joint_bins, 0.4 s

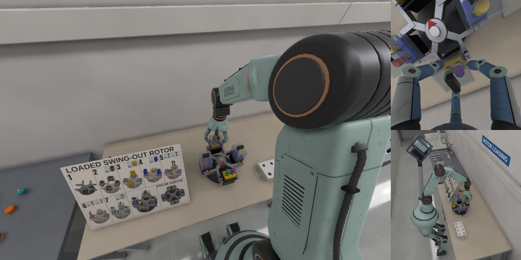R joints 4 14 108 1 50 -34, 435 -28 160, -1 0 -100, 87 50 -1, 53, tips 0 -35 147, 29 17 146, -31 18 147. Torso joints 255. Base. Camera 51 189 683, 66 -19 -73, -27 -96 0

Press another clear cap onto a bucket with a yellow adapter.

128 132 130 128 122 128 69 128 127 128 128 128 128 127 129 129 128 128 128 128
